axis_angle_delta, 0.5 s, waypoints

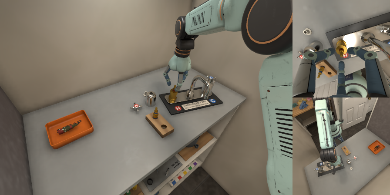R 479 -220 104, 0 0 -100, -90 -44 0, 40, tips 0 -28 146, 25 12 146, -24 15 146. Base. Camera 122 237 490, 60 -48 -64, -59 -80 5

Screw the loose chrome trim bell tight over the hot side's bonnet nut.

position: 2.2 5.0 4.5; rotation: 0.00 0.00 1.00 25.2; gripper: 6.3; thumb: 0.0 -1.1 0.1; index: 0.9 0.7 0.1; middle: -1.0 0.5 0.1
